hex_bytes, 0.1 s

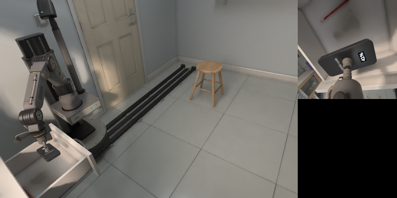R -584 670 586, 3 98 -18, -66 16 73, 0. Base. Camera 1408, -6 57 82, 99 11 0

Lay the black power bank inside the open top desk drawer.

7EA8258FA7547B37FBFFF800800800
